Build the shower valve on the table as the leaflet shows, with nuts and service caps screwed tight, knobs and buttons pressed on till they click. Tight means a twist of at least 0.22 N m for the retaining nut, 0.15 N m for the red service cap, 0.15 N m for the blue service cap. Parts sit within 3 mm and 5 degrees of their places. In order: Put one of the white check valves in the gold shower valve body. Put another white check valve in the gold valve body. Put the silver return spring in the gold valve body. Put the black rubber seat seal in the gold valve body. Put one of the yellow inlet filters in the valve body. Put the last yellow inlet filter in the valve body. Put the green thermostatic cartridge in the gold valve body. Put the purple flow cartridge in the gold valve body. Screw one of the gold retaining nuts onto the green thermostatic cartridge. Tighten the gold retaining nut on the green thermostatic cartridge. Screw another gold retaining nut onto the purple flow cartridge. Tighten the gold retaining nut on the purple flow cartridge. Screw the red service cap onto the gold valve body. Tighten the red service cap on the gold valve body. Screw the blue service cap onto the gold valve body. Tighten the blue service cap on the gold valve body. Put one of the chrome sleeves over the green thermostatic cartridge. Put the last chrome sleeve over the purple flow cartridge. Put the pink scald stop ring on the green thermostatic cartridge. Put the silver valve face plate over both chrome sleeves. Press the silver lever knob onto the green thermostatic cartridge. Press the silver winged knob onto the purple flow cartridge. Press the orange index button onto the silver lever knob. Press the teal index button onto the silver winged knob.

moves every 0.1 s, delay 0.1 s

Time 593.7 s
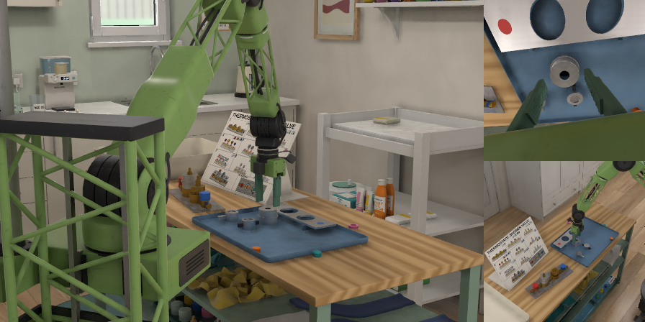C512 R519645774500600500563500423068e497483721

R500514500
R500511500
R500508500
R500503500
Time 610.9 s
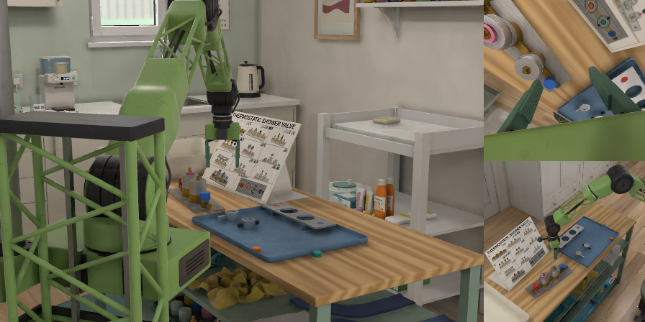C512 R488627827500600500600500506086e471494737

R545507460500488500500
R546508460499488500500
R545508460499488500500
R545507460500488500500
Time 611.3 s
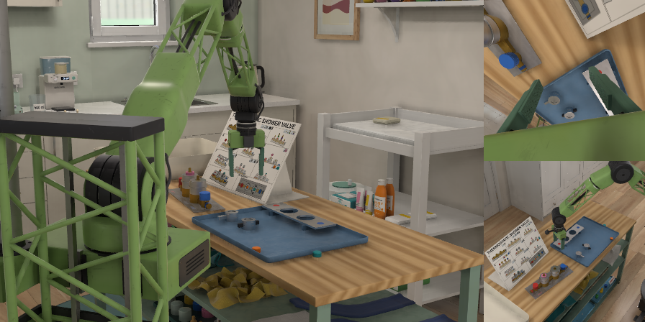C512 R508630810499600500597500524086e484488729

R545507459500488499500
R546509459499489499500
R545510460499490500500
R543513462500490500500
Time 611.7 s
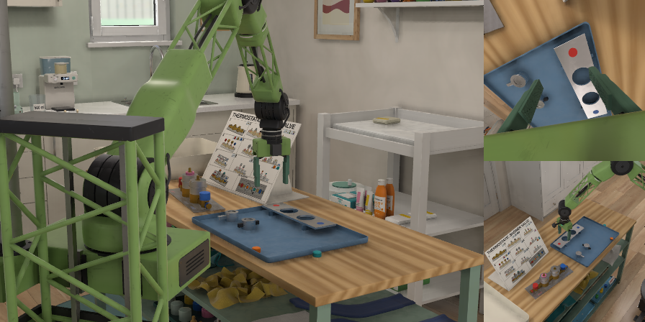C512 R528634793500600500592500540086e498484722

R539517465500491500500
R530522473500493500500
R521525482499495500500
R511523491499497499500
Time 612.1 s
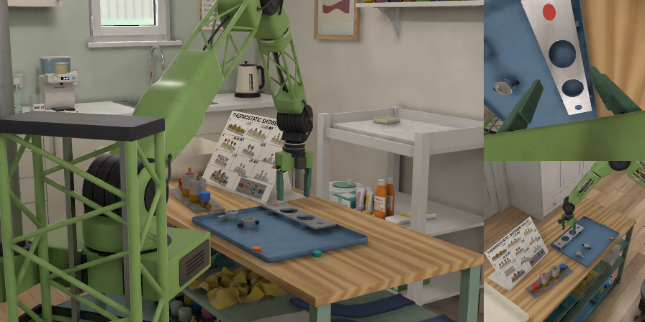C512 R541643781499600500587500550086e509487719

R504519497500498499500
R500510499
R500503499500500500500
R500500500
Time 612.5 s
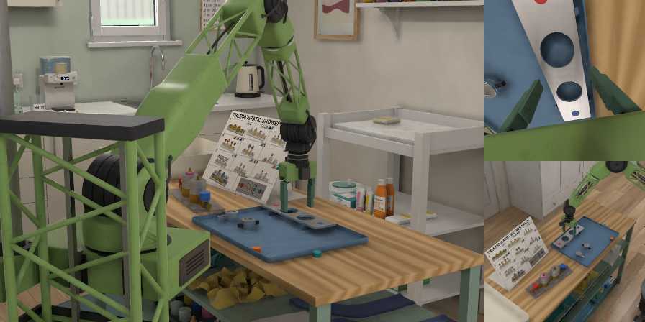C512 R542648780500600500586500552086e511491720

hold
hold
hold
R499506500
R499512500
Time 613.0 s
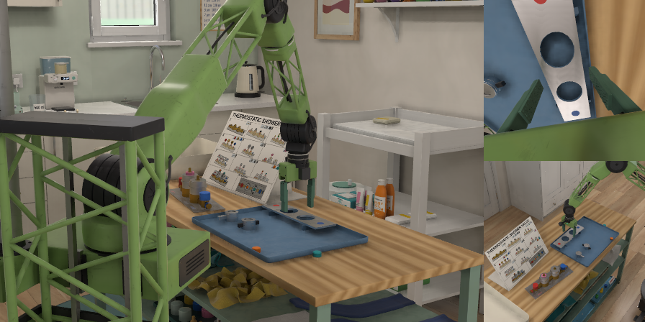C512 R542649780500600500586500551086e511491721

R500513501
R500509500500500500493
R500505500
R500504500
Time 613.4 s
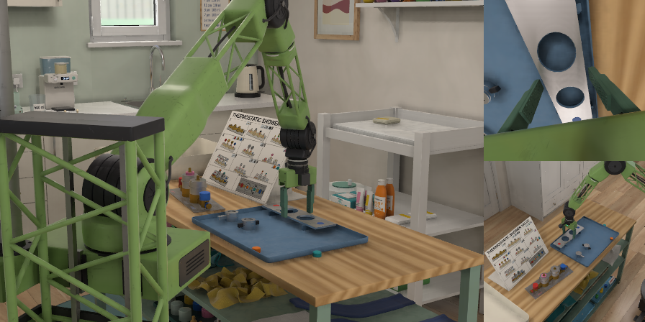C512 R542653780500600500586500551079e512494722

R500503500
R500503500
R500502500500500500487
hold
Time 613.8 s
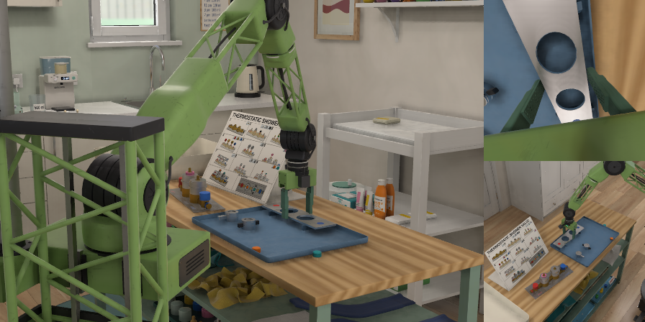C512 R542654780500600500586500551076e512495723

hold
hold
hold
hold
R498487501
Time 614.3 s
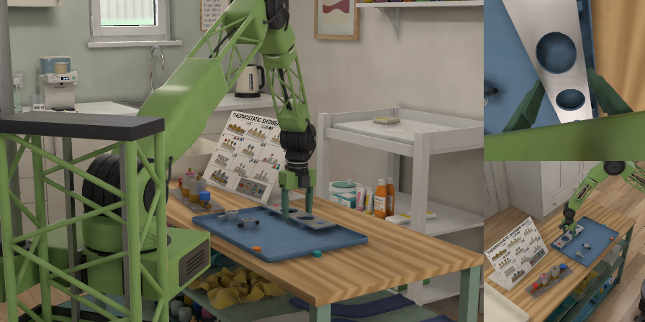C512 R542654780500600500586500551075e512495723

R495475504
R482466514500501500500
R468468526500502500500
R458474534500502500500
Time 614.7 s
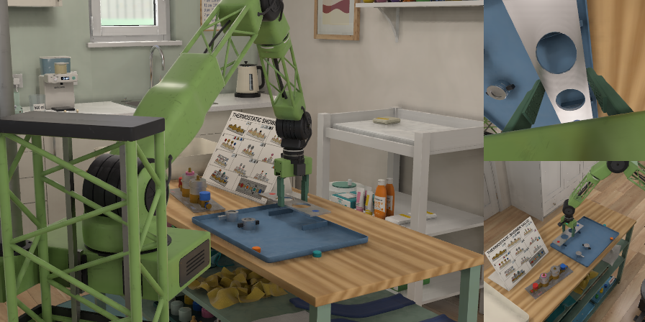C512 R534642786500600500587500550075e504488721

R454480537500502500500
R453486538500502500500
R452488539500502500500
R452488539500503501500
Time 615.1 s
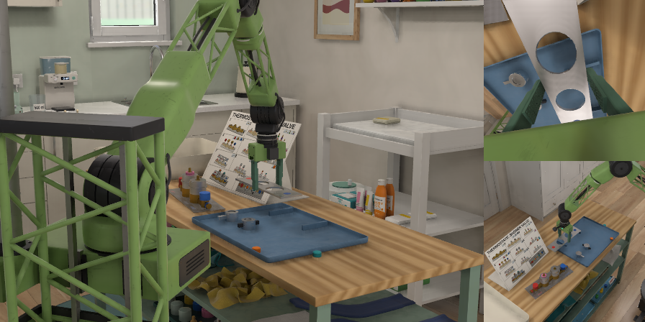C512 R514635802501600500588500547075e489487727

R453489539500503501500
R453488538501503500500
R452488538501503500500
R452488538500502500500
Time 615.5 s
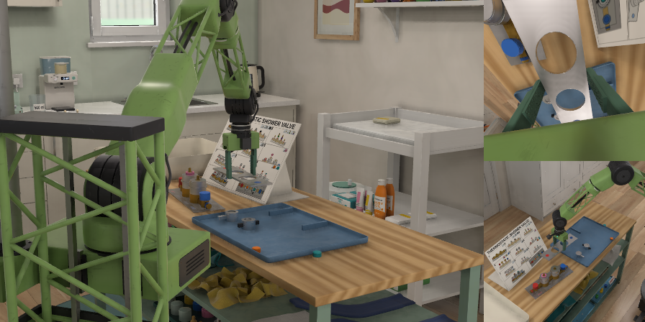C512 R493630819500600500590500543075e475491734

R452488538500502500500
R452489539501503500500
R452490539
R454496538500502500500
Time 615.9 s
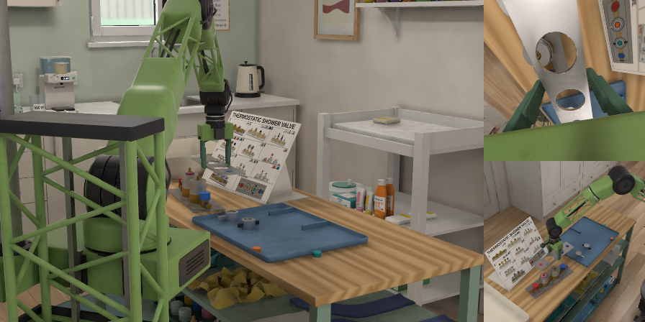C512 R472625835500600500592500540075e461497740

R457503535500502500500
R468516525
R481525514501501501500
R492525507
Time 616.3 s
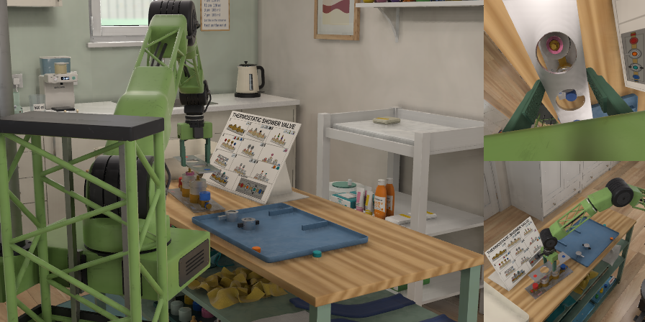C512 R458631846500600500593500537075e452509747

R498519502
R500510500
hold
hold
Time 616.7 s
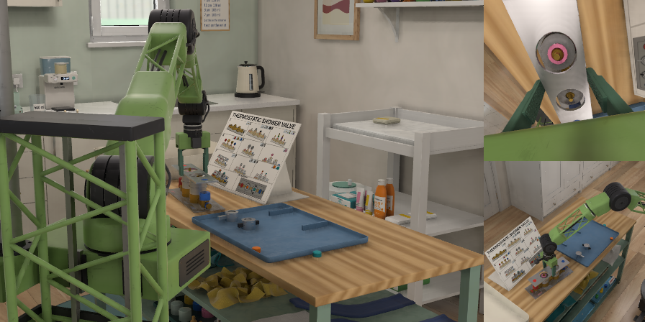C512 R457636847500600500593500537075e452512749

hold
hold
R501504499
R501509499
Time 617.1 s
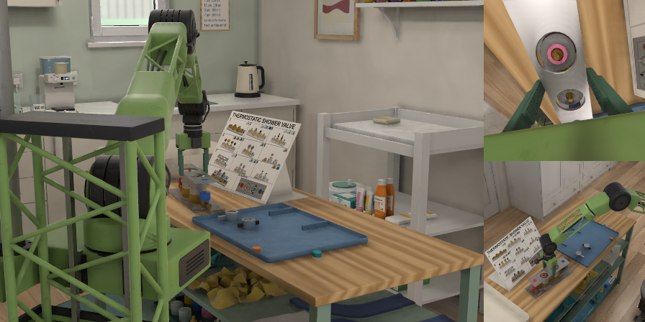C512 R457637847500600500593500537075e452512749

R500509499
R500505499
R500502500
R500502500
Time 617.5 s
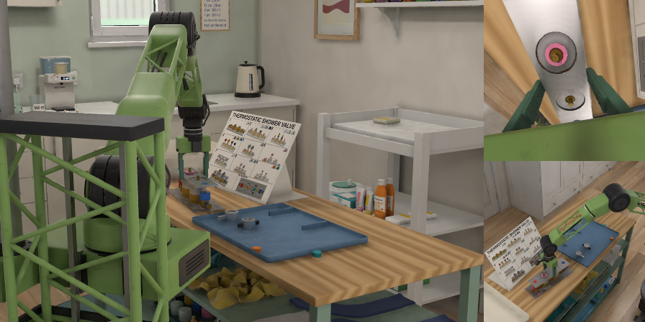C512 R458639847500600500593500537075e453514750

R500502500
hold
hold
R500498500
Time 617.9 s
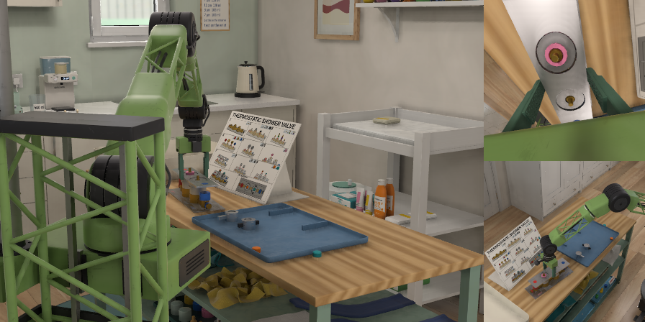C512 R458640847500600500593500537075e453514750

R500494500
R500494500
hold
hold
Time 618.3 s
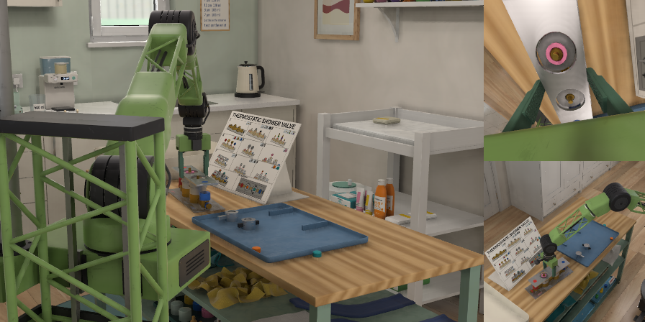C512 R458638847500600500593500537075e453513749

R500500500
R499501501
R499503501
R500504500
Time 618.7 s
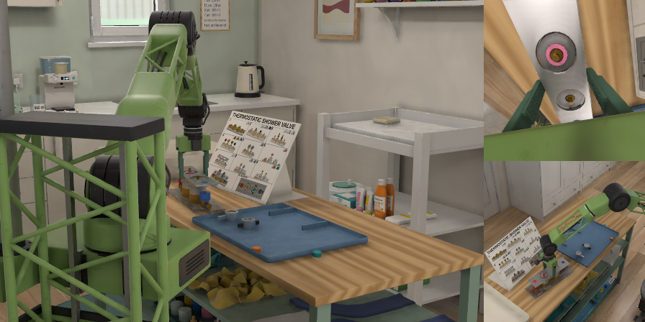C512 R457639847500600500593500537075e452514750

R501503499
R500503500
hold
hold
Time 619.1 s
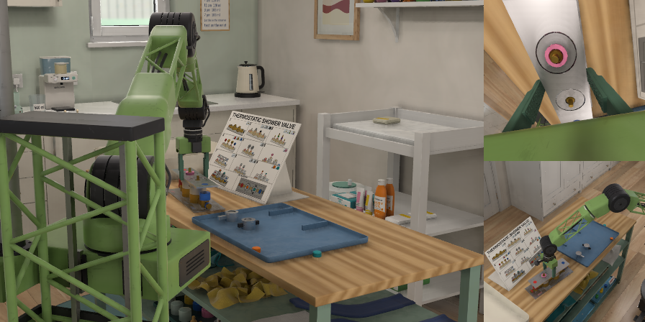C512 R457640847500600500593500537075e452514750

hold
R500504500
R500509500
R500509500
R500507500500501500510
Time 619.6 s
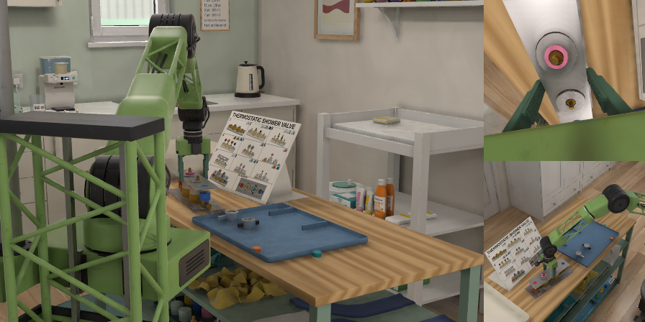C512 R457643847500600500593500537075e452516751

R500503499500501500506
hold
hold
hold
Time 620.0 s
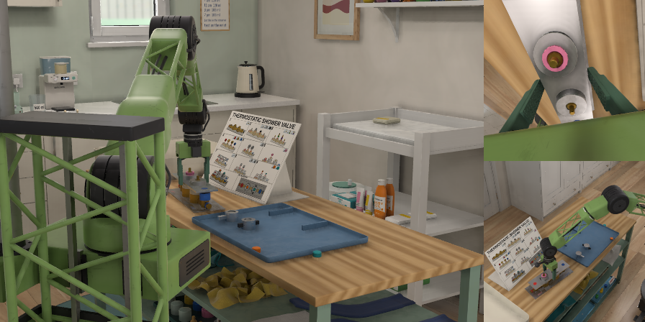C512 R457644847500600500593500536081e452516751

hold
R500488500500501500500
R502476498500505500500
R507464488500512500500
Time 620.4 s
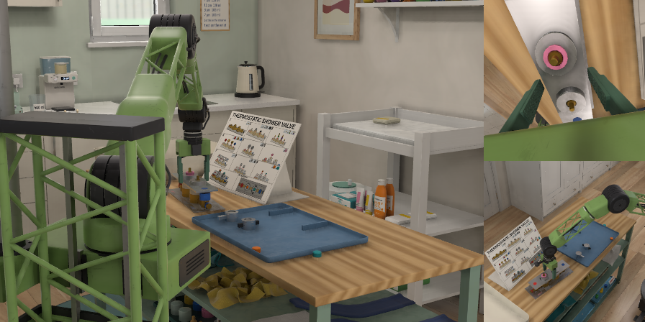C512 R458639847500600500594500533081e453513749

R513462476500519500489
R519472462500525500500
R523489453499528500474
R526503449499530500500
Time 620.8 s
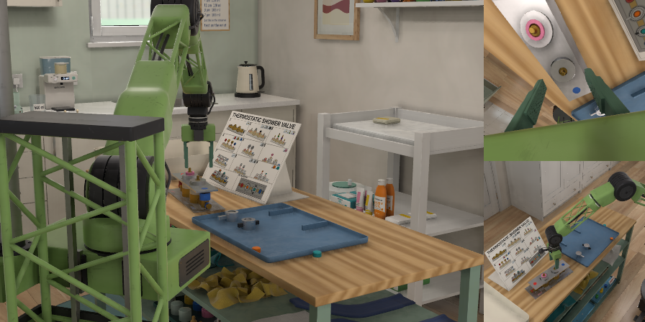C512 R465628832500600500600500499060e457495739

R527508448500531500500
R526510448500531500500
R526511449499531500500
R525512448499531500500
